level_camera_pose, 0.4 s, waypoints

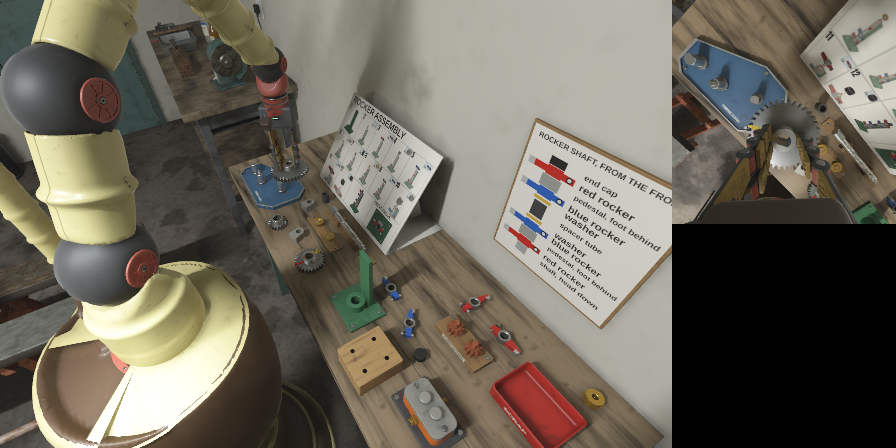R -183 587 863, 0 100 -1, 98 0 -19, 34. Base. Camera 750, -5 70 71, 100 7 0
R454647466500600499598500481034 B500500500

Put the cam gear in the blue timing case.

R442659480500600500597500476022
